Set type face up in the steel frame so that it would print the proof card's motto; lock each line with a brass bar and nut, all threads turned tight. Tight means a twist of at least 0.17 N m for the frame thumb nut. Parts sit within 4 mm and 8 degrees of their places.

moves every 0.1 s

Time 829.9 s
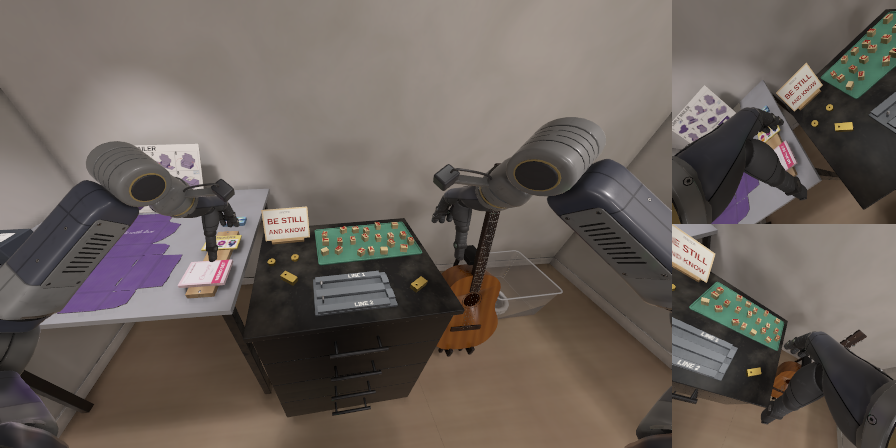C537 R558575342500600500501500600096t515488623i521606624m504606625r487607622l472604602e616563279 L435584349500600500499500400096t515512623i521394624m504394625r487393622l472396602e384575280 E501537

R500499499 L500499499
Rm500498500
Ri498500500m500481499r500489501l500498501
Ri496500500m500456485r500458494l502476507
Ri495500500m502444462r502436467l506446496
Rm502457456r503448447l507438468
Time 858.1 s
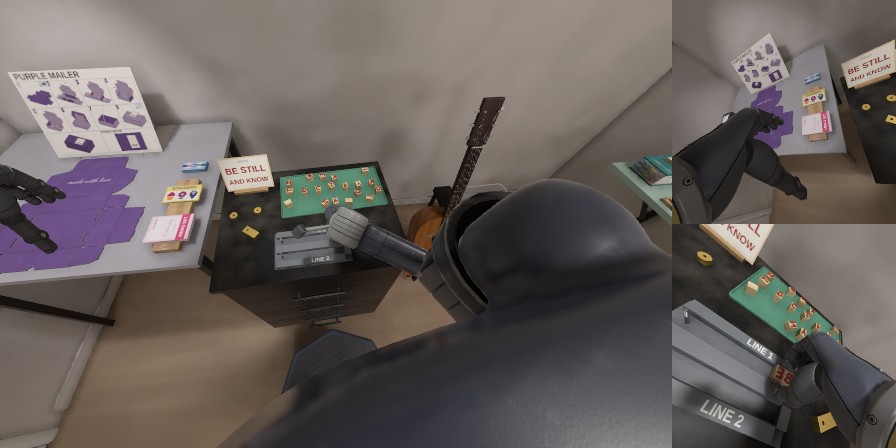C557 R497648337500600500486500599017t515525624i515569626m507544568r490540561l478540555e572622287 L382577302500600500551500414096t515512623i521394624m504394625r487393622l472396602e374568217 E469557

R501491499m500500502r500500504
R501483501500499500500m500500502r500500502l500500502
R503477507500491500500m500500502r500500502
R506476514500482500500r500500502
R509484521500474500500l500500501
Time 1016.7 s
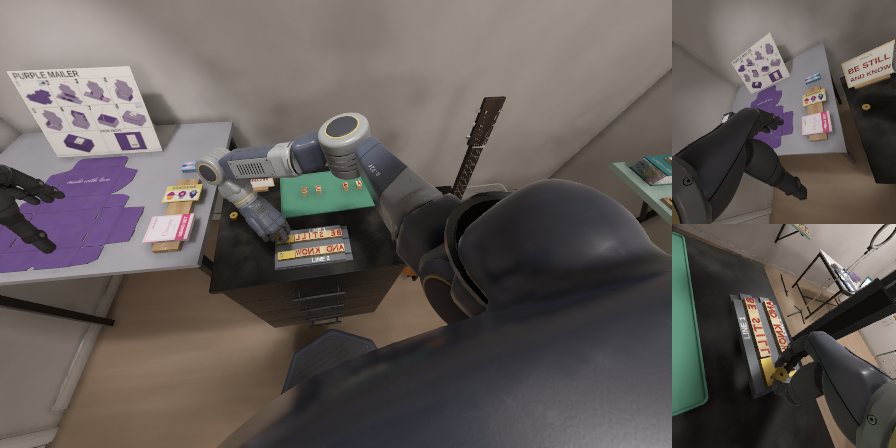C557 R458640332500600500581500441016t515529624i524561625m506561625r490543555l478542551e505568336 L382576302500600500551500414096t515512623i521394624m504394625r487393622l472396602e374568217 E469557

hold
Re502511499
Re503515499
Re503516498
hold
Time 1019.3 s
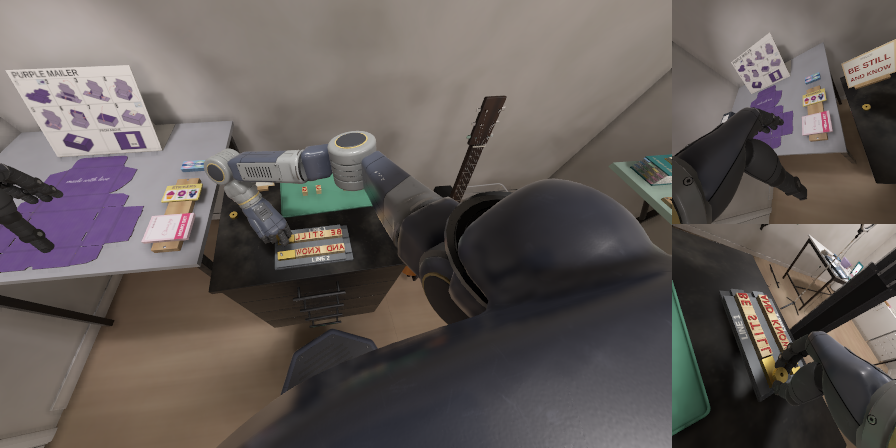C557 R459643332500600500569500428016t514529624i524560625m506561625r490543555l478542551e510577336 L382576302500600500551500414096t515512623i521394624m504394625r487393622l472396602e374568217 E469557

R502501498500550500500e535514508
R502501498500556500500
R502500498500557500500e552518505
R502500498500557501500
R501501498500557501500t505521493e557519495
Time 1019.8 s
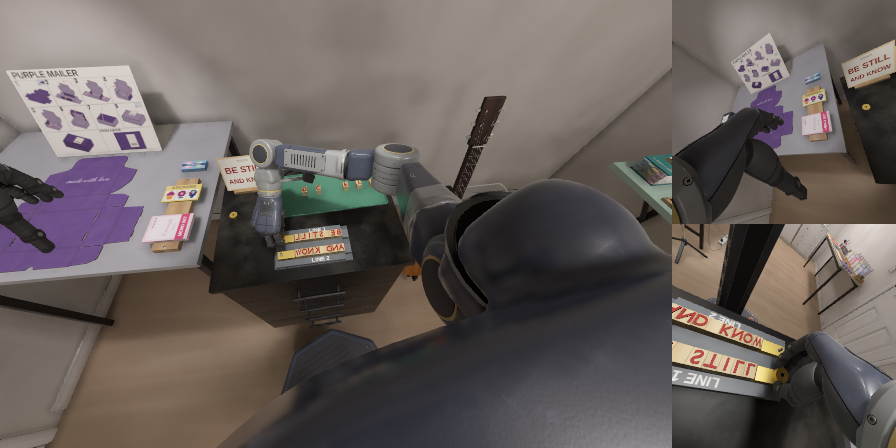C557 R459644331500600501476501403016t512529624i524559625m506561625r490543555l478542551e534586339 L382576302500600500551500414096t515512623i521394624m504394625r487393622l472396602e374568217 E469557

R501501499500557500500
R501501499500556500500e550515487
R501500499500552501500
R501500499500548501500e533507488
R501501499499545501500
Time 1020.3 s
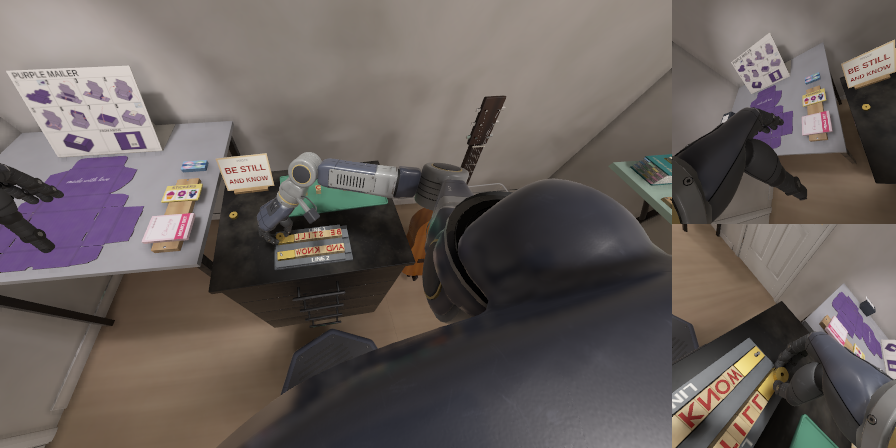C557 R458644332501600501405501467016t514530624i524560625m506561625r490543555l478542551e558592333 L382576302500600500551500414096t515512623i521394624m504394625r487393622l472396602e374568217 E469557

R501501498500543501500
R501501498500542500500
R501501498500544500500
R501500499500548500500t506520493i497489496
R500500499500551500500
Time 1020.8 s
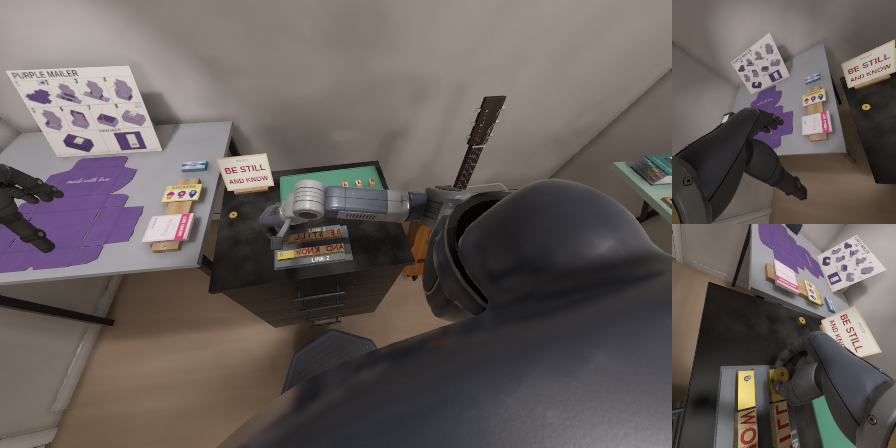C557 R458644332500600500412500548016t514530624i524560625m506562625r490543555l478542551e559604325 L382576302500600500551500414096t515512623i521394624m504394625r487393622l472396602e374568217 E469557

R500501499500554500500e460530484
R501500499501550500500
R501500499501540500500
R501500499500526500500
R501500499500512500500t502520493
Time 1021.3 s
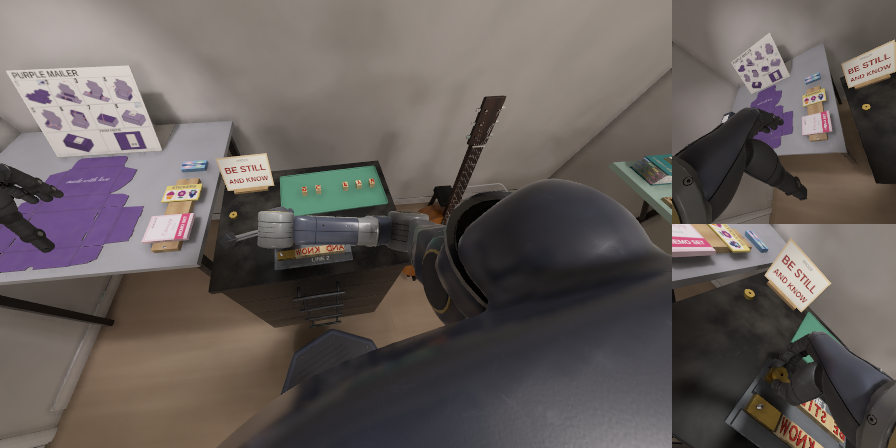C557 R458643332500600500472500596016t517530624i523561625m506561625r490543555l478542551e541614318 L382576302500600500551500414096t515512623i521394624m504394625r487393622l472396602e374568217 E469557

hold
hold
hold
R501500499500499500500t501510497i499494498m500495498
R501500499500496500500t501500500i500500501m500499500
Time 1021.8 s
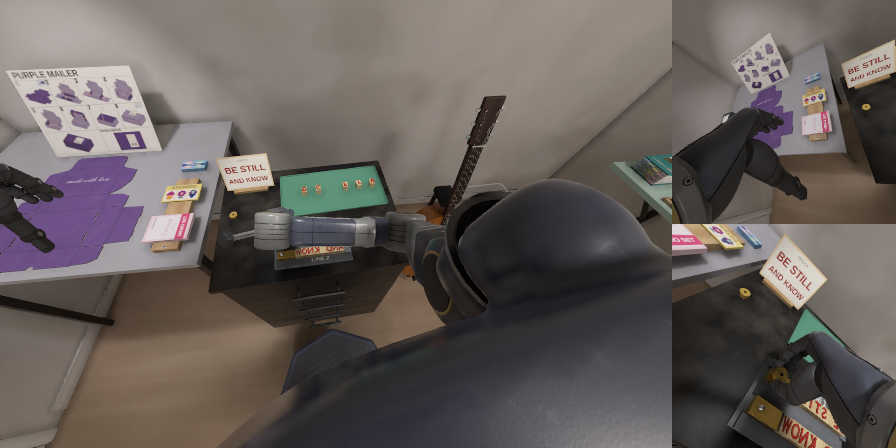C557 R458644332500600500474500596017t516529624i523561625m506561625r490543555l478542551e540614318 L382576302500600500551500414096t515512623i521394624m504394625r487393622l472396602e374568217 E469557

R501500499500486500500t500499500i500502500m500502500e514495505
R501500499500474500500t500498500i500503500m500503500
R501500499500460500500t499497500i500503499m500504500e537486509
R502500499500450500500t499494500i500506500m500507500r500499502l500499501
R503500499500448500500t499495500m500506500r500498506l501498505e538469517
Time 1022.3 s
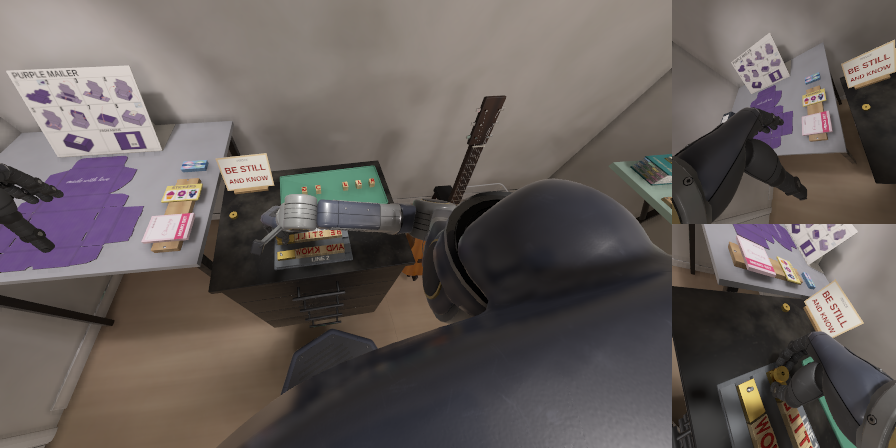C557 R458644331501600500419501558028t516525624i524567625m506567625r490542556l478541551e555608322 L382576302500600500551500414096t515512623i521394624m504394625r487393622l472396602e374568217 E469557

R502499499499450501500t499498500m501504500r500499505l500499503
R502499500499453501500r500498504l501499506
R501499501500457501500r500499505l500499504
R501498501500459501500
R500498501500458500500r500501503
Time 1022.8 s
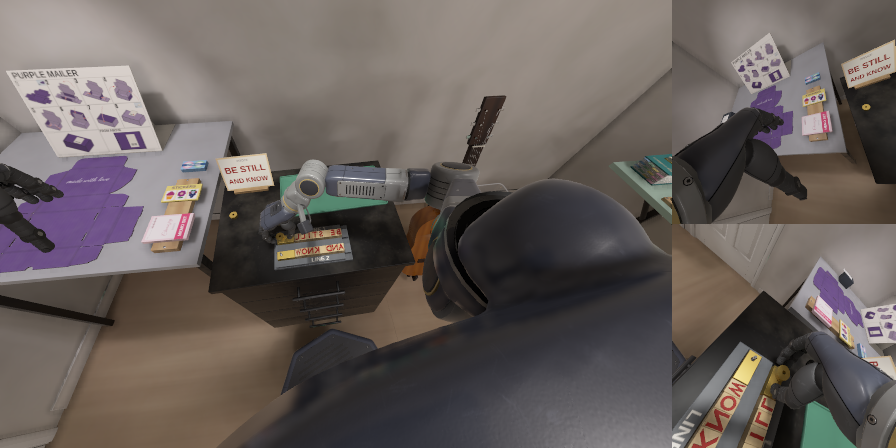C557 R459644332501600500402501478031t515524624i524569626m507570625r490540565l478539558e562591333 L382576302500600500551500414096t515512623i521394624m504394625r487393622l472396602e374568217 E469557

R500499500500457500500r500500502l501500501
R500499499499454500500r500500501
R500499499499448500500
R499499499500444501500e447488511
R499499499500444501500
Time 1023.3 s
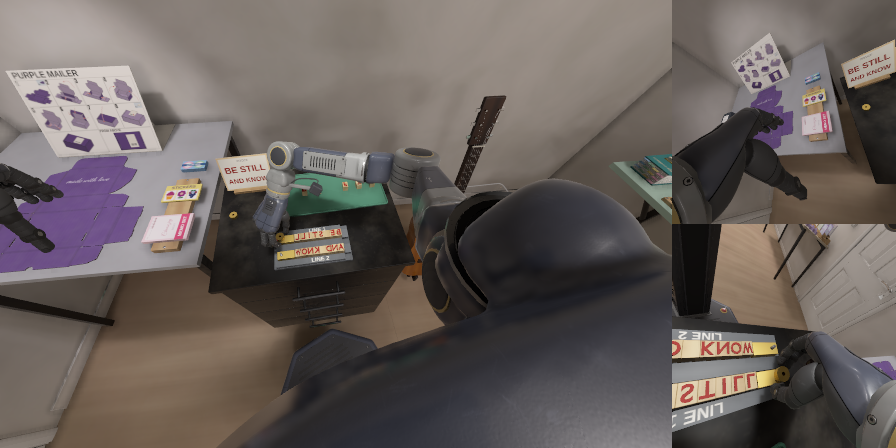C557 R459644332500600500462500408031t515524624i524569626m507570625r490540566l479539559e542587338 L382576302500600500551500414096t515512623i521394624m504394625r487393622l472396602e374568217 E469557

R500499499500444500500e440482503
R501500499500444500500
R501499500500444500500e445482493
R501499499500444500500
R501499500501449500500
